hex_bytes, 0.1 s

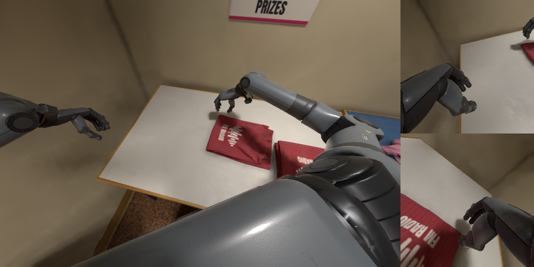R 130 530 535, -2 100 1, -94 -2 35, 41, tips 17 18 123, 26 75 125, 6 75 125, -15 75 121. L -370 404 293, 34 93 -14, 5 -16 -99, 35, tips 17 -21 124, 26 -72 125, 6 -72 125, -15 -73 121. Base. Head -20 55. Camera 637, 0 82 57, 100 0 0

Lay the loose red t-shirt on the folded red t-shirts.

8008008008008008009318008008008008008008008008008008008008997818D177384D762A27800800800800800800800800800800800800800800800800800
